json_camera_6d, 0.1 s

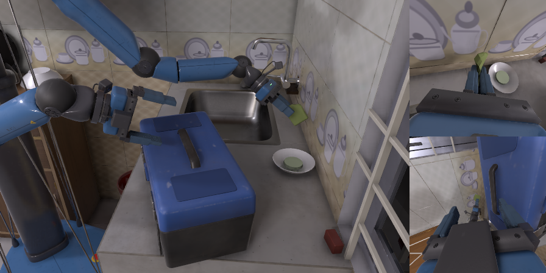R -95 -35 720, 90 19 40, -36 84 40, 94. L 287 -86 1070, 73 68 -4, -44 42 -79, 8. Camera 616, 0 -85 -52
{"right": {"position": [-0.095, -0.035, 0.720], "rotation": [0.260, 0.506, -0.822, -0.360, 0.841, 0.404], "gripper": 0.094}, "left": {"position": [0.287, -0.086, 1.070], "rotation": [0.522, -0.598, -0.609, -0.439, 0.424, -0.792], "gripper": 0.008}}

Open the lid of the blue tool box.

{"right": {"position": [-0.095, -0.035, 0.720], "rotation": [0.260, 0.506, -0.822, -0.361, 0.841, 0.403], "gripper": 0.094}, "left": {"position": [0.287, -0.089, 1.068], "rotation": [0.521, -0.597, -0.610, -0.439, 0.425, -0.791], "gripper": 0.006}}
